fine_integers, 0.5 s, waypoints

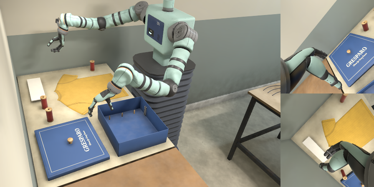R 643 -280 290, 88 -1 -47, -47 1 -88, 24, tips 13 21 104, 18 58 105, 4 58 105. L 557 395 256, 0 0 -100, -100 1 0, 81, tips 13 10 103, 18 -89 104, 3 -90 105. Base. Camera 846 1207 923, -43 -72 -55, -88 46 8
64306,-27953,29030,-15440,15780,-9426,2392,1275,2129,10414,1750,5803,10549,377,5759,10539,55731,39501,25575,-22111,22314,-87,8060,1272,1031,10332,1781,-8902,10427,342,-8950,10525,0,0,0

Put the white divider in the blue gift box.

64360,-27977,15925,-15446,15785,-9422,2396,1289,2101,10418,1768,5817,10521,375,5751,10543,55752,39509,25677,-22120,22317,-68,8060,1272,1031,10332,1781,-8902,10426,342,-8950,10525,9,20,-3
